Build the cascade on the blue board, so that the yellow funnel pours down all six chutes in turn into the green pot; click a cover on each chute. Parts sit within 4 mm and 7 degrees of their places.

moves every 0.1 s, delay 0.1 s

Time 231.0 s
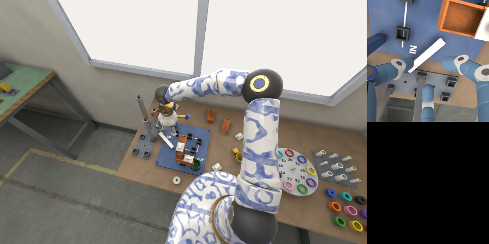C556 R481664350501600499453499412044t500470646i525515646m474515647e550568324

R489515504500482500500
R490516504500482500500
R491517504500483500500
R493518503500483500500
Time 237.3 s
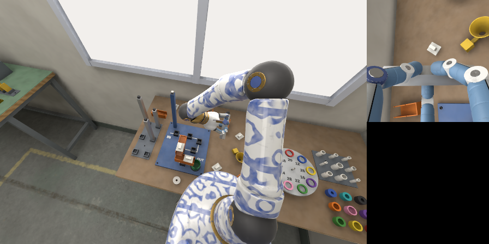C556 R555657353578561514449575458020t500483644i513505643m480511647e548555315

R542506508513507492500i494503499m512490494
R542506508514506492500
R542507508514506492500e510515511
R542507508514506492500i494498497m514493493e512517511
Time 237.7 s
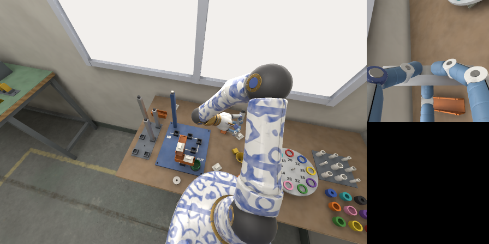C556 R576659357587546517457588482020t500483644i513506644m480511647e553561319

R543507508515505492500e511518511
R542507507515504492500e511519511
R541508507515504492500i494500498m513492494
R541511508515503492500i494501498m512491494
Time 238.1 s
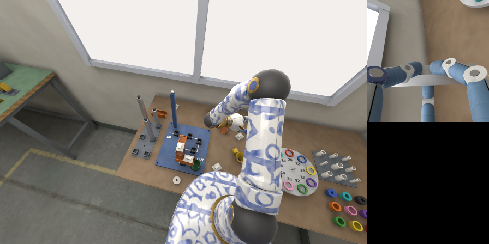C556 R593662360592534518465594503020t500483644i514504643m481512646e556567323

R541513509515502492500
R540515508515502492500i493502498
R538518507515502493500
R533522506515501493500e515537511
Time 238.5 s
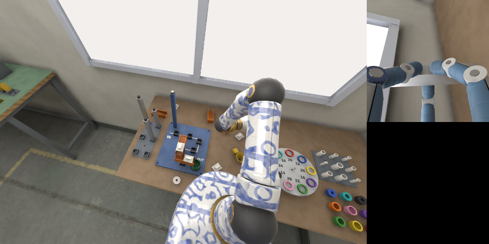C556 R613668364597517519478593528020t500483644i514504643m481511646e563582329

R527526505514500493500m512491494
R519527504511500494500
R509525503508500496500
R503517501505499498500
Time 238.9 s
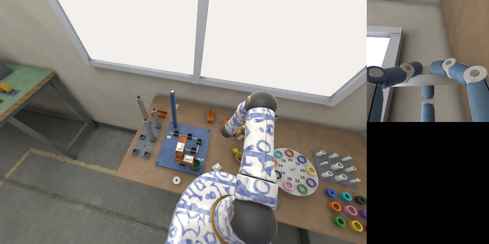C556 R623677366598505519486589544020t500483644i513504643m481511646e566595333

R501508500
R500502500501500500500
Ri493502498m511490494
hold
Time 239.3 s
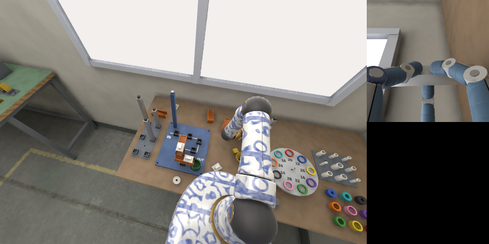C556 R624682366598503520488587549020t500483644i513504643m481511646e566601334

R500501500501500500500
R500504500503500499500
R500506500503500499500
R500506500
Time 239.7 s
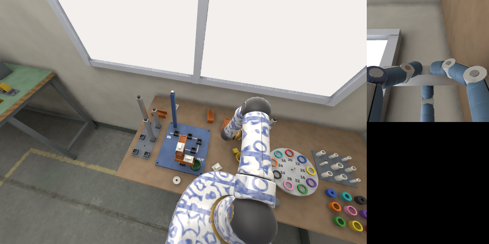C556 R624683366598501520489585551020t500483644i513505643m480511646e566604334

R500505499501500500500
R500505499
R500503500
hold
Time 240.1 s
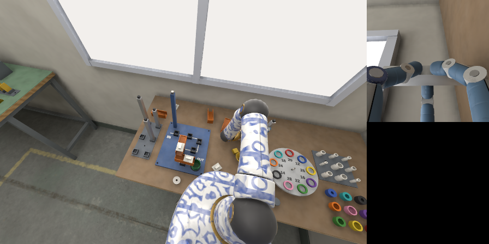C556 R624685366598501519489585552020t500483644i513505643m480511646e566606334

Ri493503498
hold
hold
Rt500502499i497501499m506495497
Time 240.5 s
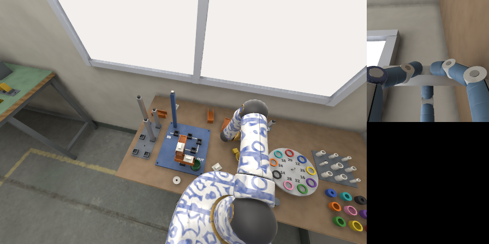C556 R624686366598501520489585552020t500483644i513505643m480511646e566606334

Rt500499500i500499500m501500500
Ri501500500m500501500
Rt500498500i502501500m499500500
Rt500498500i502502500m499500499
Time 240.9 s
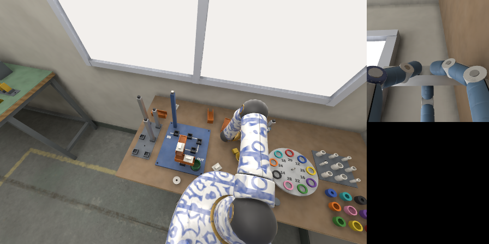C556 R624686366598501520489585552022t500482644i513504643m479512647e566606334

Rt500497500i503502500m498500499
Rt500493501i507506502m495503500
Rt500493501i508507502m496503500
Rt500494501i507506502m499502500
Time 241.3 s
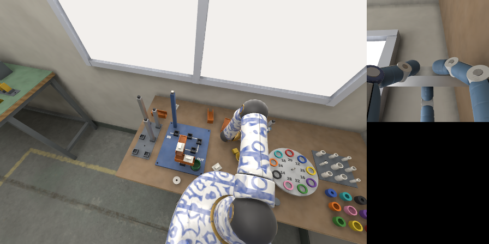C556 R624685366598501520489585552029t500478645i517507644m476513646e566606334

Rt500496501i505504502
R498500499
R493500499
R488500498
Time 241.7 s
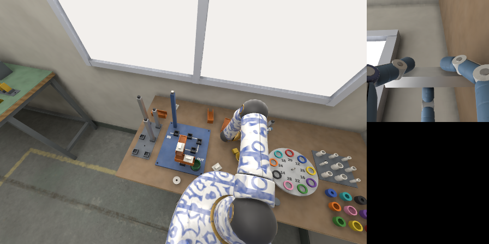C556 R623686366598501520489585552041t500472646i525514646m475515646e565606335

R484500497
R481500497e495499501
R479499496i500501500
R484500496
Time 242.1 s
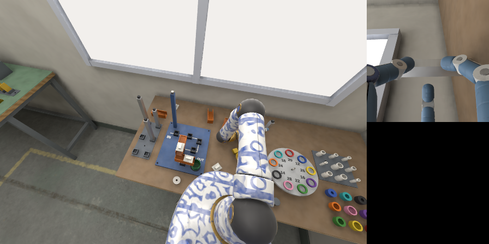C556 R616686365598501520489585552042t500471646i525514647m475515646e562606335

R492500499
R498500500
hold
hold
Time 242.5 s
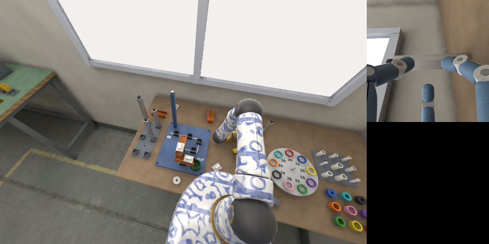C556 R612686364598501520489585552042t500471646i525514647m475515646e561606335

hold
hold
hold
hold
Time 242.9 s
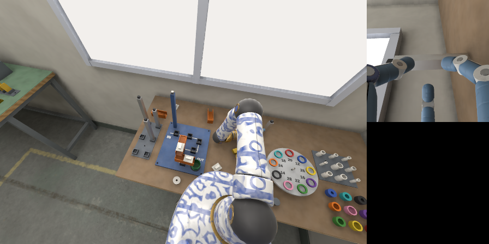C556 R612686364598501520489585552042t500471646i525514647m475515646e561606335

hold
hold
hold
R499493500496500507500t500504500i497498500m503498500
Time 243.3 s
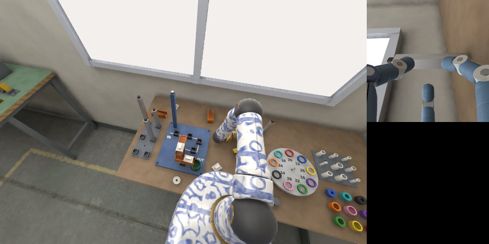C556 R612686364598501520489585552042t500471646i525514647m475515646e561606335

R497486499493500513500t500502500i496497499m504497499
R496483499492500516500i499499500m501499500
R496483500492499516500t500501500i498499500m502499500
R496483500492499516500t500505499i494497498m506497498
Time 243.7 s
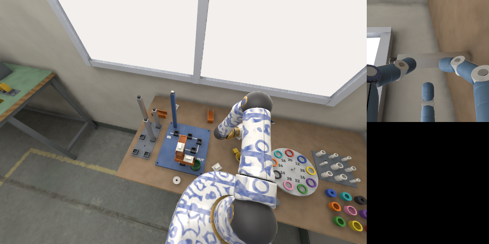C556 R611681364596521519472586543036t500474646i522513646m478513646e565587331

R496483499492499517500t500501500i499499500m501499500
R498483499491498517500t500504499i495497498m505497498
R499482500491498516500t500498501i503502501m498501501e516462472
R500482501492498516500i503502501
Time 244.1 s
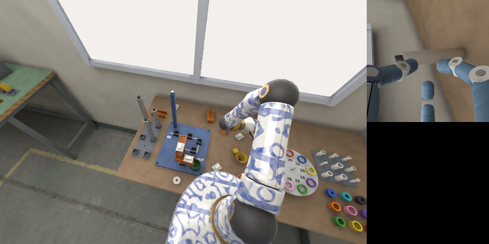C556 R609674364587546518451581531028t500477646i518510645m482511645e571569320

R502482501493497517500
R504483501493497517500m498501501
R506484501493497517500
R508484502493496517500
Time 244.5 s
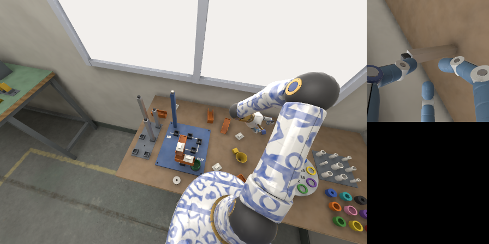C556 R609667364574565515433571521034t500475647i522512646m479512646e575559311

R510485502493496517500
R512487503493496517500
R513489503494496517500
R514489503494495517500
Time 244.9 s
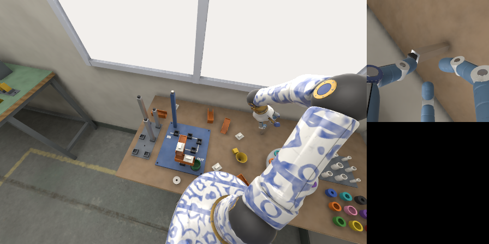C556 R612662365555583511416554510034t500475647i522513646m478512647e581553300

R515490503494495517500
R516492503495495517500
R516493503495494517500
R516495503495494516500
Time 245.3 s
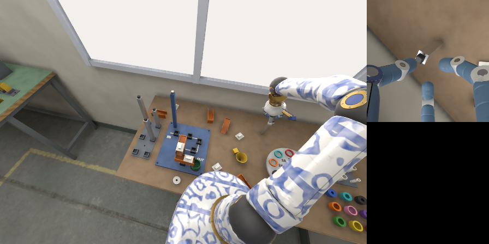C556 R619657367528596506404529499034t500475647i522513646m478512647e595557293

R515498503496495516500
R512503502497495516500
R509507501497496514500
R505506501498497508500
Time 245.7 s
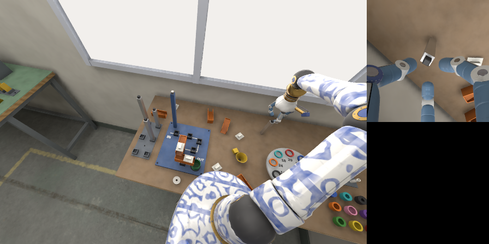C556 R624657368504600501401504490034t500475647i522513646m478512647e605568293

hold
hold
hold
R499505501501500500500
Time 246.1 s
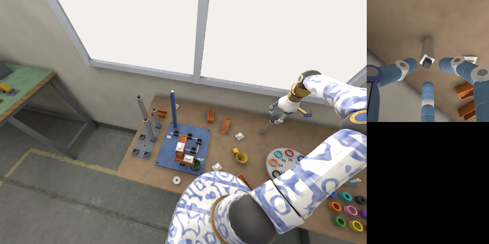C556 R625658368500600500401500488034t500475647i522513646m478512647e606570293

R499511503501500501500
R500516502
R500518501e506510502
R500518500
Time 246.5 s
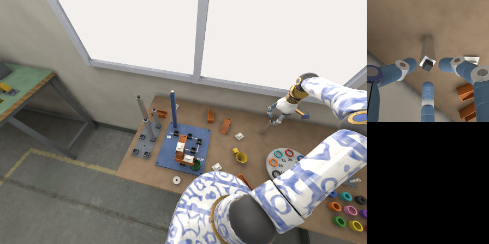C556 R624662369499600501401499488034t500475647i522513646m478512647e607572294

R500517499
R500515500
R500510500
R500505500
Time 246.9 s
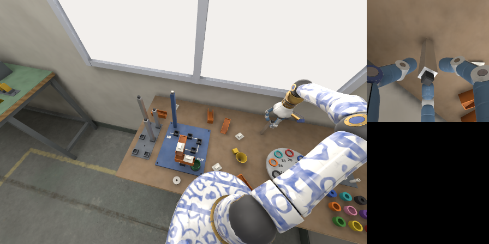C556 R624670369499600501401499488034t500475647i522513646m478512647e609576295

hold
R500500500
hold
Rt500503500i498499500m502499500
Rt500508500i493496500m504498500
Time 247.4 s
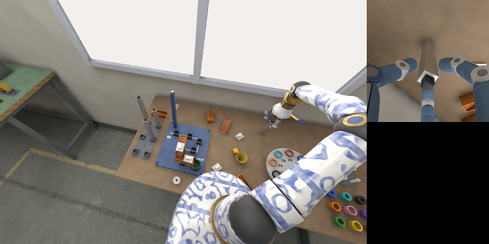C556 R624671369499600501401499489034t500475647i521512646m479512647e609577295

Rt500505500i492495500m504497500
Rt500505500i496498500m505497500
Rt500504500i496498500m505497500
Rt500502499i497499499m503499499
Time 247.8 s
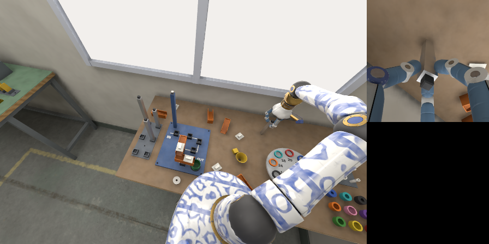C556 R624671369499600501401499489022t500482647i516509647m482510647e609577295

Rt500504497i493496496m506497496
Rt500507496i489494494m510495494
Ri489494494m511494494
hold
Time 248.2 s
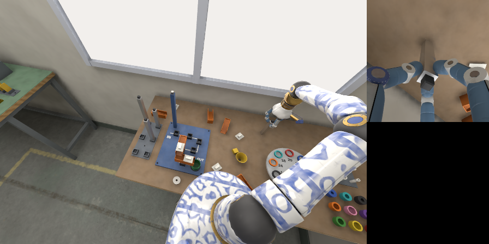C556 R624671369499600501401499489019t500484645i515508646m483509646e609577295

hold
Rm510496495
R500498500i489496495
R500488500
R499477499
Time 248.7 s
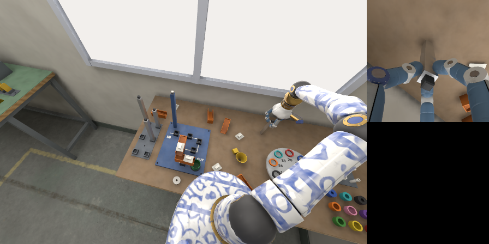C556 R624671369499600501401499489018t500484645i515507646m483508646e609576295

R496473498500501500500
R491474497500502500500
R482477495500503500500
R472481492499503500500
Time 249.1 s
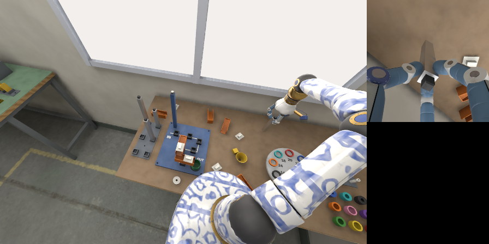C556 R622661368499600501400499490018t500484645i515508646m483508646e606570293

R462484490499503500500
R456487488500504500500e485476489
R452491486500504501500
R450494485500504501500
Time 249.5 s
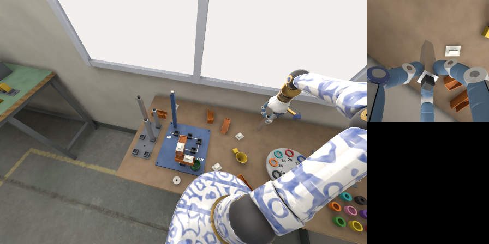C556 R605653363500600501400500496018t500484645i515508646m483508646e598557287

R449496486500504501500
R449497486500504501500
R449498486499505501500m510497496
R450499486499505501500
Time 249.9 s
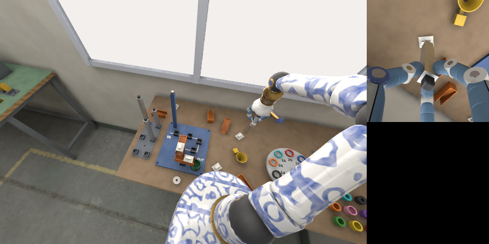C556 R585652357500600501400500502018t500484645i515508646m483508646e591549285

R449500485500504501500
R450499485500504500500
R449499486500504500500
R449499487500504501500
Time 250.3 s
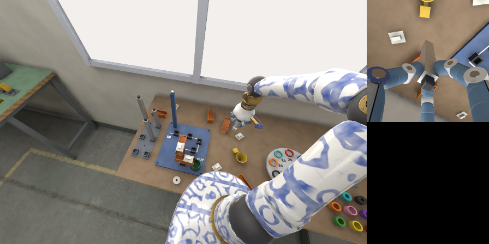C556 R563652350500600501400500509018t500484645i515508646m483509646e579542285

R450499486499504501500e481493502
R450499485499504501500e482494503
R450500486500504501500
R451502486500504501500i488496495m511497496
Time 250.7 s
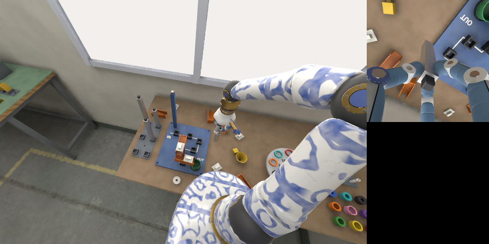C556 R539652342500600500401500516018t500484645i515508646m483509646e567538286

R454505487500504501500
R460507489500504501500
R468510491500503501500
R477512493500502500500
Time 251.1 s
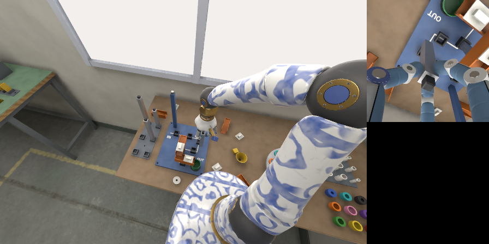C556 R520655337500600501402500522018t500485645i515508646m483509646e559538290

R486515496
R494516499500501501500
R498510500
R500503500
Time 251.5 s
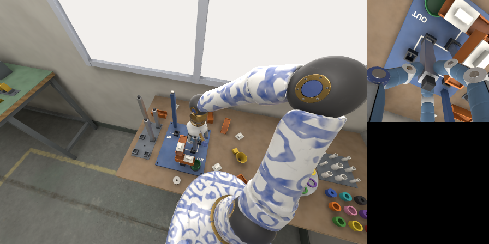C556 R515661335500600500403500524018t500485645i515508646m483509646e557541295

hold
hold
R499501500t500504498i487496494m511496495
R498503500
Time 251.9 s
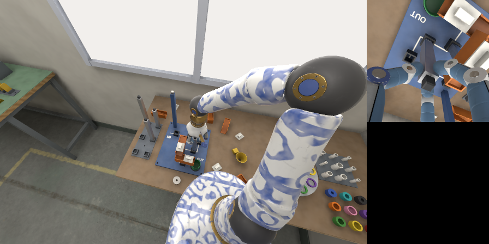C556 R515661335500600501403500524018t500485645i515508646m483509646e557541296

R498504500
R499504500
R500504500
R501505500500499500500
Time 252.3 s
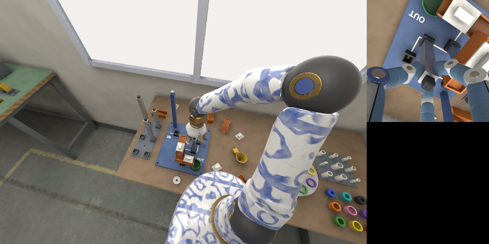C556 R514663335500600500403500524018t500485645i514508646m483509646e556542297

R501506500499499501500
R502508501499500502500m512497495
R503509501
R502508500500500501500
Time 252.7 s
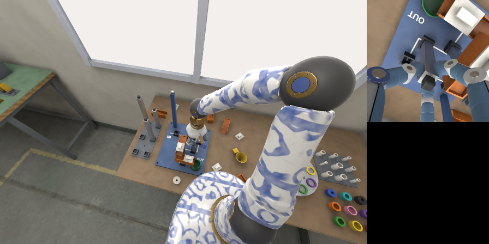C556 R515667336498600499403498523018t500485645i514508646m483509646e557544300

R500506500
R500504500t500504499
R500502500
hold
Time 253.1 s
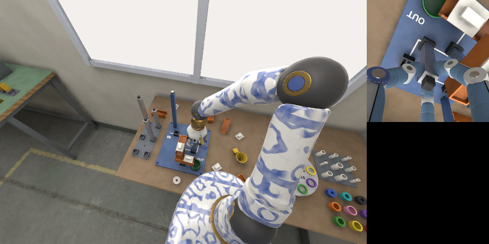C556 R515669336497600499403498523018t500485645i514508646m483509646e557545301

Ri487496493
hold
Rt500503498i490497495m509497496
Rt500501500i497499499m503499499
R501500500t500499500i500500501m499500500
R501499500t500499500i501501500m499501500
R500497500t500498500i501501500m499501500
R500489500t500497500i502501500m498501500
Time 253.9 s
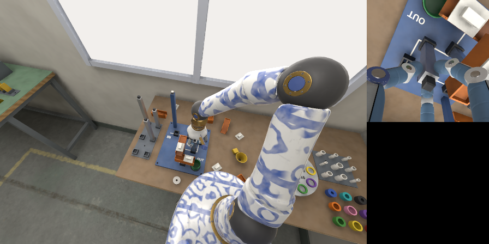C556 R515668336497600499403498523022t500483646i516509646m481510646e558544301

R500480500t500493500i505503500m496503500
R500473500t500488501i510506500m491506500
R501471502t500484501i514508500m487508500
R503476507500499500500t500482500i516509500m485509500e507495488
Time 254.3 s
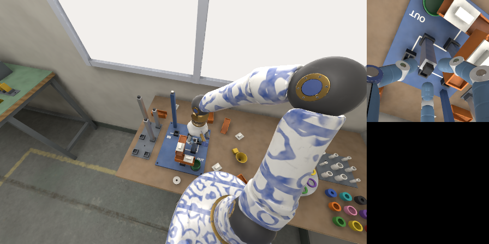C556 R515659336497600500403498523038t500473646i523513646m475514646e558541296

R506484513t500487500i512507500
R509492520499499500500
R512498526500498500500t500497500
R516505534500498499500
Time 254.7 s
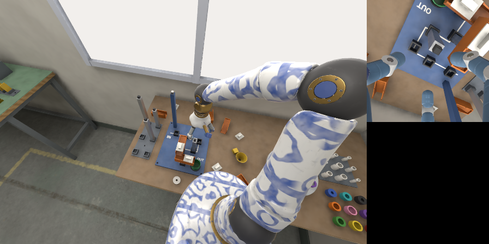C556 R519653344497600499402497521069t500458647i537521647m463521646e563542295

R519510540500498499500
R519515543501497499500
R519518543501497499500
R519519542501497499500
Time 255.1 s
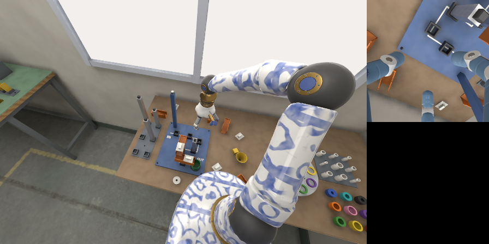C556 R526659362498600499401499517070t500457646i537521647m463521646e567552307

R520520542501497499500
R519521542
R519522542501498499500
R518523540502497499500
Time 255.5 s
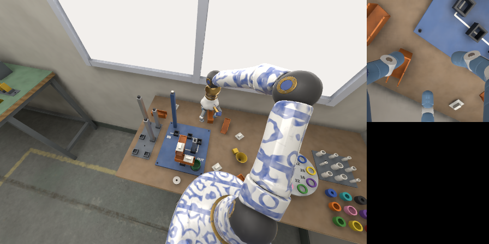C556 R534668381499600498401499513070t500457646i537521647m463521646e569566319

R518525538502497499500
R514524532501498499500e501535519
R511524526501498499500
R507521517
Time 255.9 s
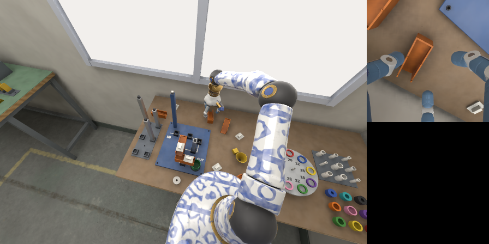C556 R540678394500600498401500510070t500457646i537521647m463521646e569578326

R504517509502499500500
R501510504
hold
hold
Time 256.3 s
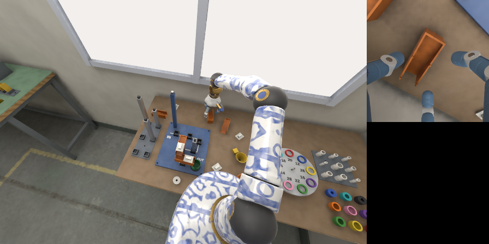C556 R542684398500600500400500509070t500457646i537521647m463521646e569586329

hold
R501506500
R501514500
R501520500
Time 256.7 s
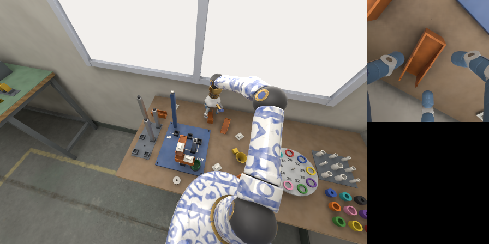C556 R542687398500600500400500509070t500457646i537521647m463521646e569587330

R500521499
R500518499
R500513500
R500507500
